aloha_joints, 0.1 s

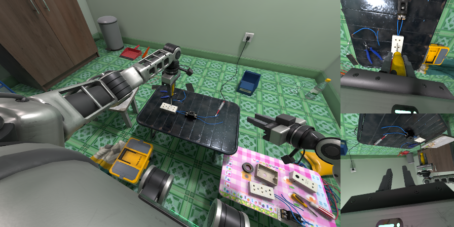R joints 20 39 -29 106 67 -43 -25, 510 -117 506, 57 68 -46, -77 64 0, 28. L joints 59 20 -42 46 45 -93 100, 585 265 430, 0 0 -100, -100 4 0, 27. Torso joints 21. Base. Head 26 51. Camera 109 34 889, 57 28 -77, 45 -90 0
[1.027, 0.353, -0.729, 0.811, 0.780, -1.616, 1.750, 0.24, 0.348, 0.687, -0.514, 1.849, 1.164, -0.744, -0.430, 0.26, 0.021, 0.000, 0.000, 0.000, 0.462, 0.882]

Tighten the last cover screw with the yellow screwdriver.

[1.018, 0.337, -0.687, 0.803, 0.741, -1.624, 1.998, 0.00, 0.347, 0.687, -0.514, 1.849, 1.165, -0.744, -0.430, 0.26, 0.022, 0.000, 0.000, 0.000, 0.459, 0.882]
